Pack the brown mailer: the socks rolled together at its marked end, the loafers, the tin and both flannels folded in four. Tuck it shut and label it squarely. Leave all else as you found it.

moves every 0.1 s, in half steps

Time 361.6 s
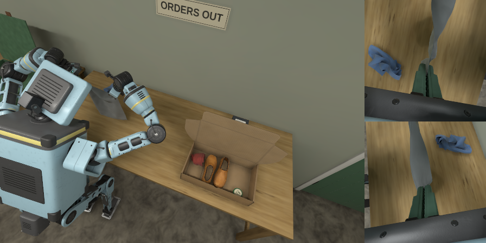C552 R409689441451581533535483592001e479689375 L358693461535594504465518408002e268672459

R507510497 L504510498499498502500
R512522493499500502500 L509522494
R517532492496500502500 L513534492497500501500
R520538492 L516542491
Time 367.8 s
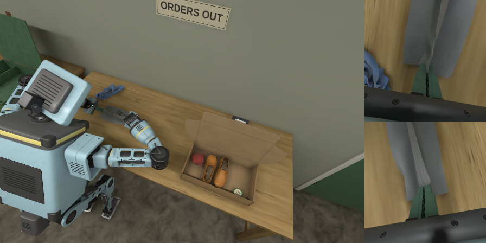C552 R421754444472576558531450581001e484710351 L365757467537585538469550419002e271700466

hold
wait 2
R499504494498500499500 L498502496
R498508489497502498500 L497504491503500499500
R497512483494502498500 L493506486
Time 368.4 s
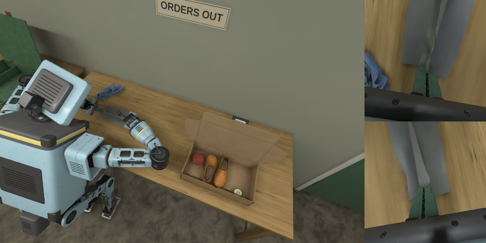C552 R421755443473577557531451581001e484710351 L364757466537584539469551419002e271700466

R496516481492502497500 L491508484503500499500
R496518478492504497500 L491510484504500498500
R495518479492504497500 L493510486
R497520486494502498500 L495512489
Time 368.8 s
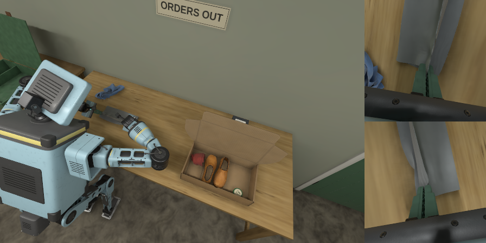C552 R419759438475581553532455584001e484710350 L363760462538583541470553420002e271702466

R500520493497502498500 L496516495
R502516497 L498514499
R501512498498500499500 L499510502
hold
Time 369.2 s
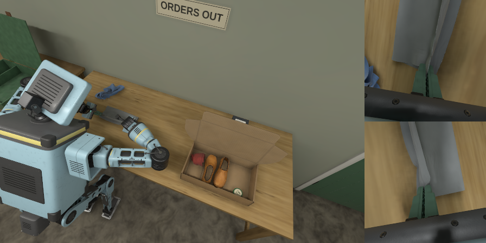C552 R419762437476582552532456584001e484711351 L363763462538583541470552420002e271704466

hold
R503502499
hold
hold
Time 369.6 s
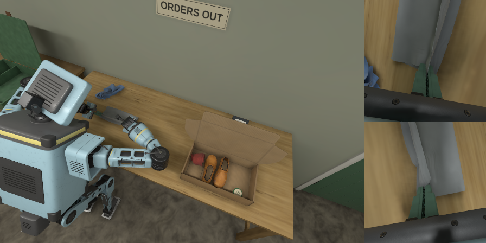C552 R419763437476582552532456584001e484711351 L363763462538583541470552420002e271704466

R503498499500500500514 L499498502502500501514
R503496499
R502494501 L500496500
L500496500
